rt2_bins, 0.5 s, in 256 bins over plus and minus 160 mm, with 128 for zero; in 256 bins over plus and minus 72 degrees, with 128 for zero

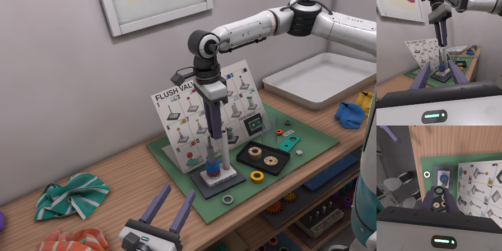R 506 -16 228, -1 0 -100, 79 -62 -1, 30. L 503 191 176, 15 -99 0, -99 -15 0, 60. Base. Camera 163 523 682, 53 -65 -55, -83 -54 -15

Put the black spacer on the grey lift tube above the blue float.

0 145 126 125 128 128 138 198 128 128 128 128 128 128 136 128 128 128
